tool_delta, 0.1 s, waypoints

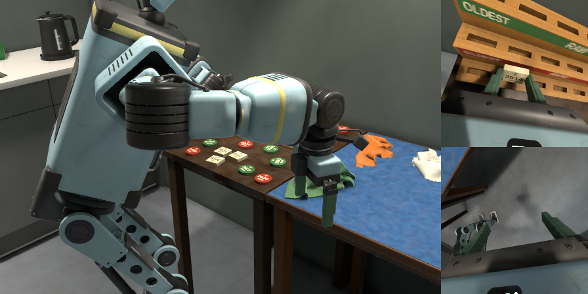R 167 485 764, 0 100 0, 27 0 -96, 110. L 65 613 1622, 55 73 41, 69 -12 -71, 47. Base. Camera 1442, -2 42 91, 100 4 0

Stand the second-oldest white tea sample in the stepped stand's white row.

R500500500 L498496505501499500489 B500500500
